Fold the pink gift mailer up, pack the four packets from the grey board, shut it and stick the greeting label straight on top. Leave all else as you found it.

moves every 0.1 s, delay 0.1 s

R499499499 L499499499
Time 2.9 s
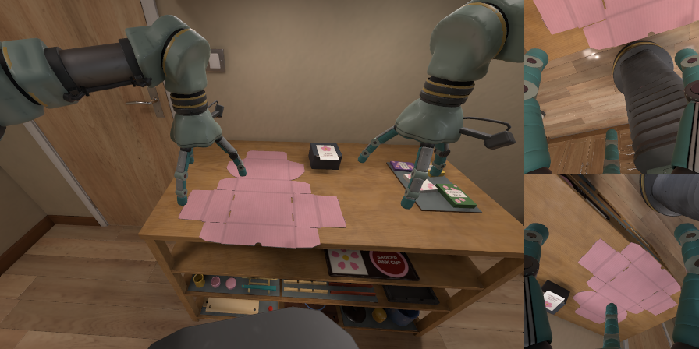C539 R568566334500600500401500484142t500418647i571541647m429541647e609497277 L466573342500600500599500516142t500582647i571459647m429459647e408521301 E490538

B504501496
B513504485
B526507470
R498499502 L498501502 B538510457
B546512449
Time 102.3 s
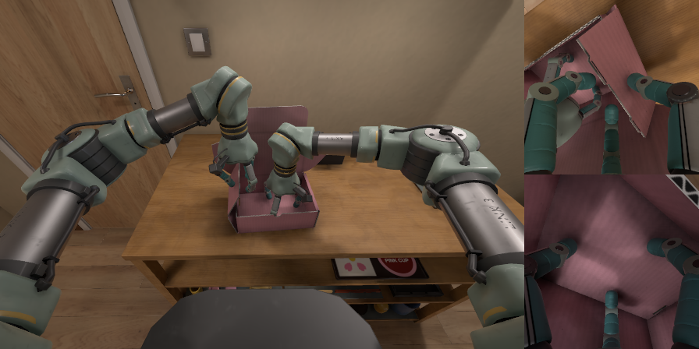C543 R511629355498600501401498485088t500449646i545526646m455526647e574557324 L484598351505600500401505491044t500530647i526485646m474485647e419558322 E499542

L452490495501500488500t500518499i513493500m488493500
L449488495502501483500t500518499
L451488495503502479500t500512499i507496500
Rt500497501 L455492495505506479500t500500501m497498500
L460498496508511482500t500495501
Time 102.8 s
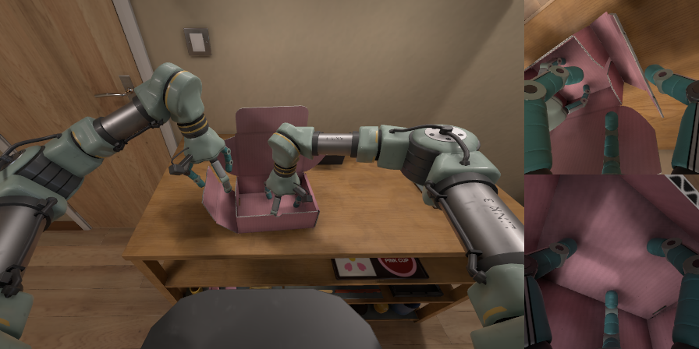C543 R512629355498600501401498485088t500448647i545526646m455526647e575557324 L467595350522597503403523492077t500551646i539478646m462478647e399564314 E499542

L467503496510516487500
Ri504507501 L474507497512519491500
Rt500497500 L479510497513521494500e477518476
L481511498514521495500
L482512498515521496500
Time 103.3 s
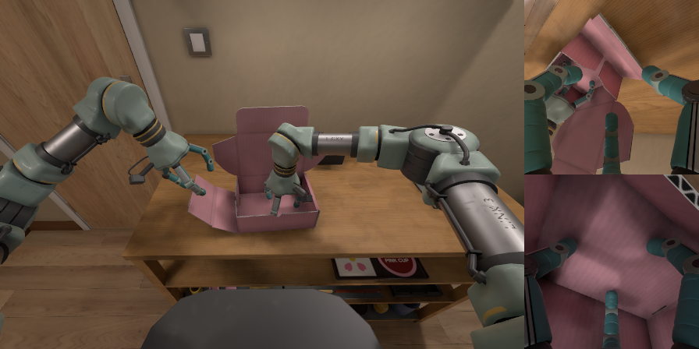C543 R512629355499600501401499485088t500448647i545526646m455526647e575557324 L455595349542591508410540515075t500546647i539477647m461477647e383572301 E499542

L482512498515521496500
L482512497515521496500
L482512497514521496500
L483512498514521496500
L483512498514521496500
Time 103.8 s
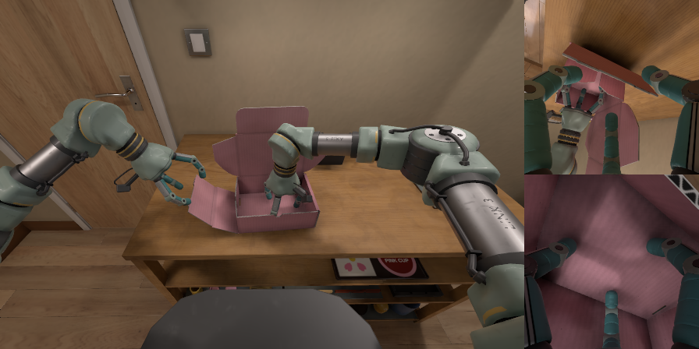C543 R512629355498600501401498485088t500448647i545526646m455526647e575557324 L447600348550586513421539548075t500546647i539477647m461477647e376578292 E499542

L483512498515520496500
L482512498515520496500
Ri504508502 L482512498515520496500
L482512498515521496500
L483512498514521496500
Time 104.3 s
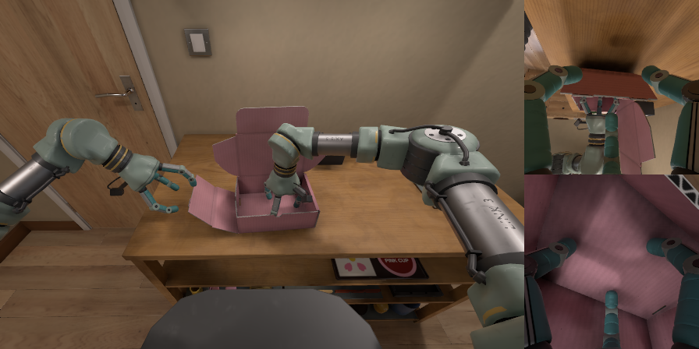C543 R512629355498600501401498485088t500448647i545526646m455526647e575557324 L440605347559580514441530575075t500546647i539477647m461477647e370581283 E499542

L483513498514521496500
L483514499515521496500
L483516499515520497500
L487522499512517497500
L493526499508512498500
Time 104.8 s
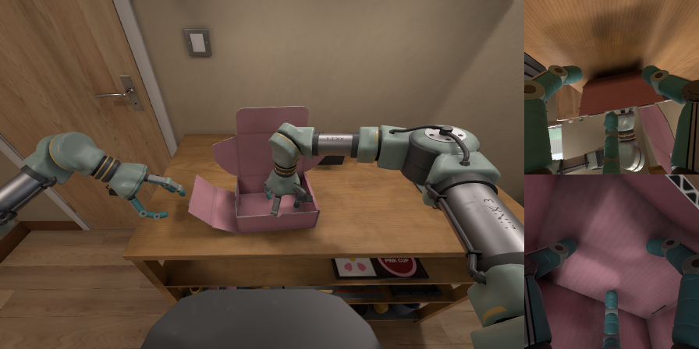C543 R512629355498600501401498485088t500448647i545526647m455526647e575557324 L433611347567574511467516593075t500546647i539477647m461477647e367583277 E499542

L498522499
L501513499502503500500
Ri505509501
hold
hold
